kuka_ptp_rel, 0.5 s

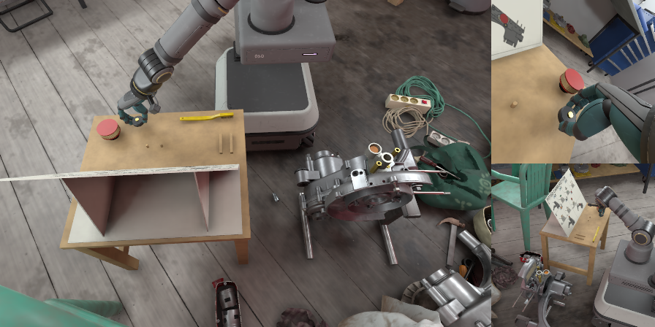R joints 9 56 -46 98 18 16 44, 366 -407 453, 0 0 -100, -5 -100 0, 25, tips 13 22 104, 21 60 105, 5 59 105. Torso joints 180. Base. Camera 881 -108 1099, -48 1 -88, 4 100 -1

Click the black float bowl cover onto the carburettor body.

PTP_REL {A1 -0.41, A2 -1.11, A3 -0.65, A4 0.24, A5 -0.39, A6 0.82, A7 -0.27}
GRIP(10.6)
